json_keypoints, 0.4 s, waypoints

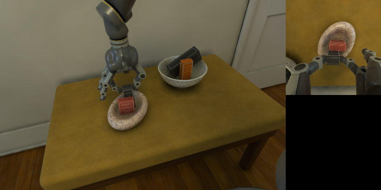R 643 282 124, 3 0 -100, 8 100 0, 38, tips 0 -32 175, 30 95 176, 0 29 178, -30 103 173. Camera 77 337 543, 75 -15 -64, -26 -96 -7
{"arm": {"points": [639.7, 282.3, 243.6, 640.8, 252.7, 123.8, 645.5, 310.8, 123.6], "thumb": [0.0, -32.3, 175.5], "index": [30.3, 95.2, 176.2], "middle": [0.0, 29.3, 178.3], "ring": [-30.3, 103.5, 172.9]}}

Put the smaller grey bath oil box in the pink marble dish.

{"arm": {"points": [641.2, 282.2, 245.0, 641.1, 246.7, 125.0, 646.2, 318.2, 125.2], "thumb": [0.0, -40.7, 175.5], "index": [30.3, 110.1, 168.2], "middle": [0.0, 37.0, 177.3], "ring": [-30.3, 114.0, 166.3]}}
